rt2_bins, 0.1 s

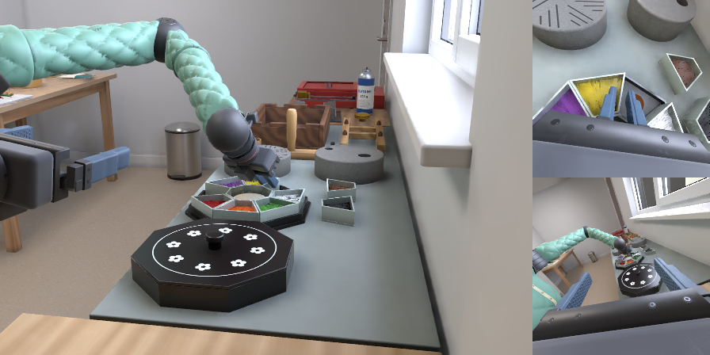R 613 -245 292, 14 99 -7, 98 -15 -12, 110. L 709 423 46, 28 65 -71, 92 -40 0, 18. Camera 914 -762 437, -17 94 -30, 98 17 0

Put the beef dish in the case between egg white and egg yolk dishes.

0 128 128 128 128 128 128 0 128 128 130 128 128 128 212
